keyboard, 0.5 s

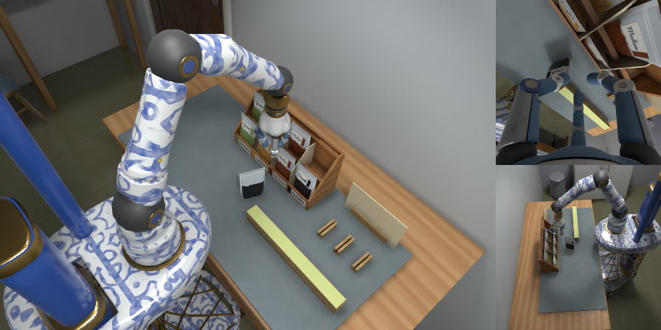R 72 866 739, 0 100 1, 87 1 -50, 31, tips 0 -24 146, 20 12 146, -20 12 146. Base. Camera 1078, 0 79 61, 100 0 0

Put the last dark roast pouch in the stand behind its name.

> a45 f34 s32 e32 x1
